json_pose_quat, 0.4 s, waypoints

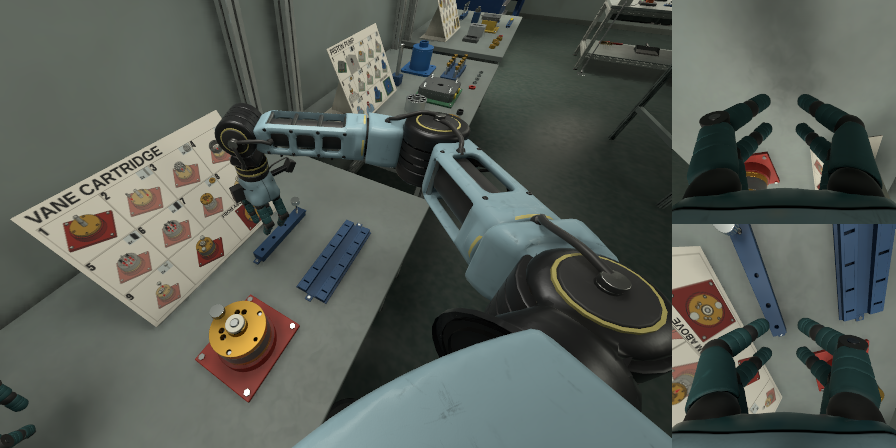R 530 -149 124, -1 0 -100, -99 -12 1, 29, tips 18 -23 131, 19 22 131, -19 22 131, -19 -22 131. L 392 310 125, 0 0 -100, 98 20 0, 27, tips 19 22 131, 19 -22 131, -19 -22 131, -19 22 131. Base. Camera 117 -44 574, 53 -38 -76, -58 -81 0
{"right": {"position": [0.530, -0.149, 0.124], "rotation": [0.003, 0.749, -0.662, -0.006], "gripper": 0.029, "thumb": [0.018, -0.023, 0.131], "index": [0.019, 0.022, 0.131], "middle": [-0.019, 0.022, 0.131], "ring": [-0.019, -0.022, 0.131]}, "left": {"position": [0.392, 0.310, 0.125], "rotation": [0.000, 0.634, 0.773, 0.000], "gripper": 0.027, "thumb": [0.019, 0.022, 0.131], "index": [0.019, -0.022, 0.131], "middle": [-0.019, -0.022, 0.131], "ring": [-0.019, 0.022, 0.131]}, "base": [0.000, 0.000, 0.000]}

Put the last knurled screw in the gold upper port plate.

{"right": {"position": [0.580, -0.234, 0.104], "rotation": [-0.001, 0.928, -0.372, -0.004], "index": [0.019, 0.023, 0.131], "ring": [-0.019, -0.023, 0.131]}, "left": {"rotation": [-0.001, 0.634, 0.773, 0.003]}}
